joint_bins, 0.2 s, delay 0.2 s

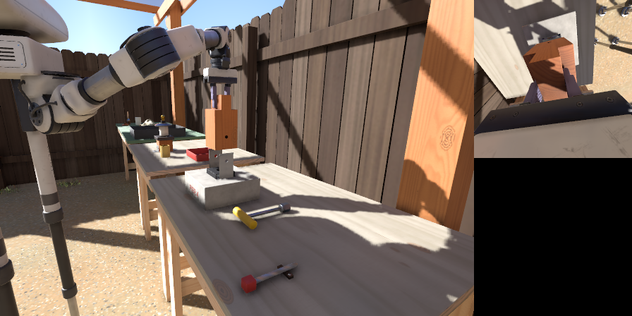R joints 42 111 -72 93 -67 105 135, 722 74 346, 0 1 -100, -98 -21 0, 38. Torso joints 621. Base. Camera 518 -798 358, 28 93 -23, 96 -29 1

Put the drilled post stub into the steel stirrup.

130 123 124 135 124 122 130 65 128 128 128 128
